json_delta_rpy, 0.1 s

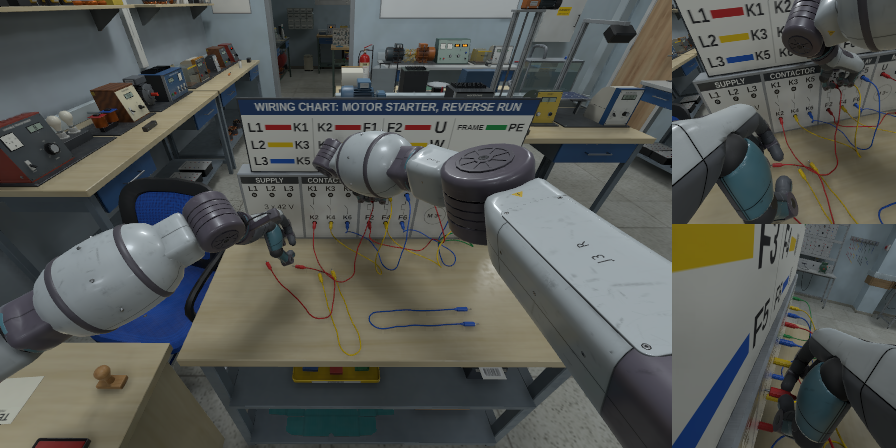R 956 -125 993, 34 -9 -94, -11 -99 5, 0, tips 24 43 133, 28 68 136, 9 56 78. L 684 109 1025, 4 -42 -90, -100 -8 -1, 13, tips 24 -35 133, 26 -82 136, 9 -55 93. Base. Head 0 38. Camera 161 0 1521, 79 0 -62, 0 -100 0

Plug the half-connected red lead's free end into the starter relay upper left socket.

{"right": {"position": {"x": 1.4, "y": 0.1, "z": 0.0}, "rotation": {"roll": 0.0, "pitch": -0.8, "yaw": 0.0}, "thumb": {"thumb_x": 0.0, "thumb_y": 2.0, "thumb_z": -1.0}, "index": {"index_x": 0.2, "index_y": -1.0, "index_z": -1.0}}}
